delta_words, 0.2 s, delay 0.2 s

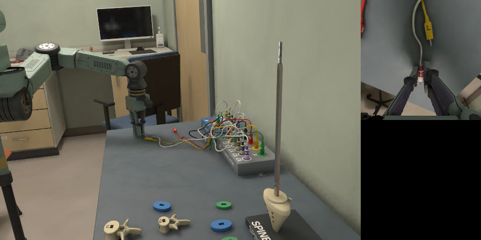R -193 441 1294, -4 100 1, -74 -2 -67, 11. Base. Camera 1221, -2 30 95, 100 6 0

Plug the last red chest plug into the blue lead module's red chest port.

R right 6 up 24 away 11 tipnear 17 ccw 2 tipright 6 close 11 B500500500
